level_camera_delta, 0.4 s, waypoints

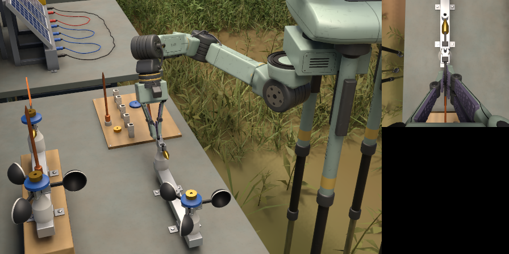R -107 735 1217, 9 95 -31, -95 -1 -30, 4. Base. Camera 859, 0 51 86, 100 1 0

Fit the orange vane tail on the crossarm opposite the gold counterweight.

R500505500500498500514 B500500500
